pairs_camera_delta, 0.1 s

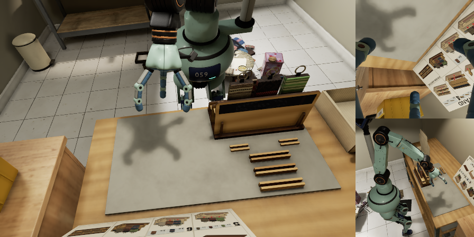R -39 -45 567, -5 91 41, 7 41 -91, 119, tips 0 -68 147, 58 34 147, -58 34 147. Base. Camera 612, -8 -64 -76

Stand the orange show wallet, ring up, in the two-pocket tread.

position x=-1 y=+1 z=+1 rotation rx=-0.2 ry=-0.1 rz=+0.3 grip=+1 thumb thumb_x=+0 thumb_y=+0 thumb_z=+0 index index_x=+0 index_y=+0 index_z=+0 middle middle_x=+0 middle_y=+0 middle_z=+0 | base forward=+0 left=+0 turn_left=+0.0
